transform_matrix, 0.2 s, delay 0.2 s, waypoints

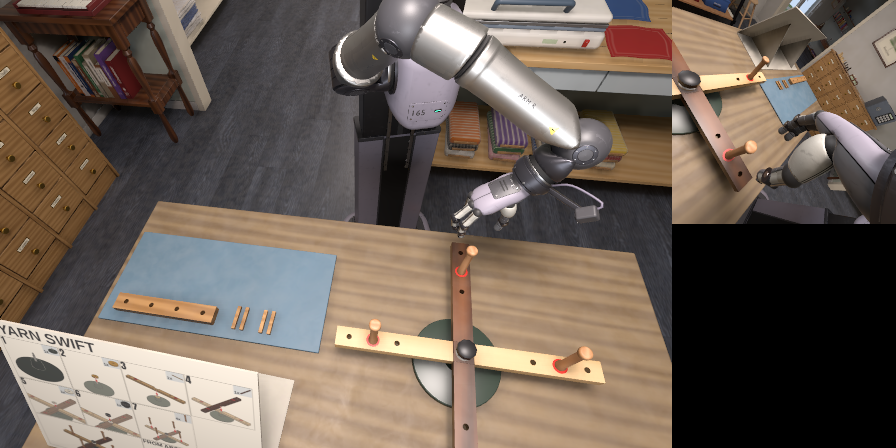R 445 12 213, -1 1 -100, -2 -100 -1, 55, tips 13 6 105, 20 73 106, 5 74 106, -9 34 56. Base. Camera 771 -258 756, -56 3 -83, 11 99 -5
matrix: 1.000 -0.019 -0.013 0.445 -0.019 -1.000 0.012 0.012 -0.013 -0.011 -1.000 0.213; gripper: 0.055; thumb: 0.013 0.006 0.105; index: 0.020 0.073 0.106; middle: 0.005 0.074 0.106; ring: -0.009 0.034 0.056
base: 0.000 0.000 0.000

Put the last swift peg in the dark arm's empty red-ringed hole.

matrix: 1.000 -0.019 -0.015 0.381 -0.019 -1.000 0.009 0.031 -0.015 -0.009 -1.000 0.250; gripper: 0.060; thumb: 0.013 0.004 0.105; index: 0.020 0.076 0.105; middle: 0.005 0.075 0.106
base: 0.000 0.000 -0.001
